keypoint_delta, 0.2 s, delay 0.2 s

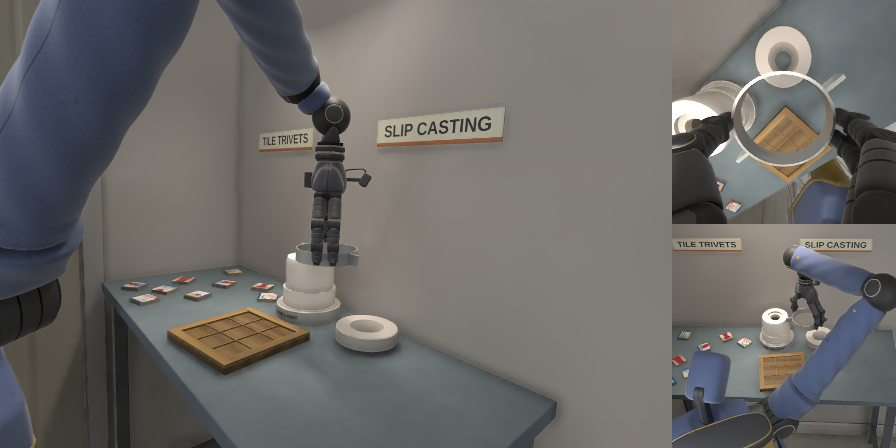R -12 143 774, 1 100 -1, -3 -1 -100, 120, tips 0 -73 177, 15 70 179, -15 69 179. Base. Camera 344, 1 12 99, 100 -5 0

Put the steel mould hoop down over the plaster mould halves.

R467486596503500487488502517t500521502i500484501m500483501 B500500500
